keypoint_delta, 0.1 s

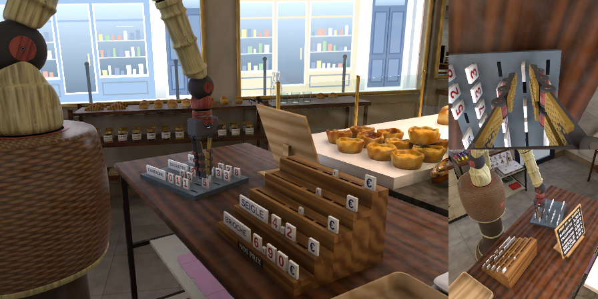R -75 394 1241, 1 100 1, -73 1 -68, 21. Base. Camera 473, -1 25 97, 100 2 0

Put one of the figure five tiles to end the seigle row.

R501519498499499501499499501 B500500500
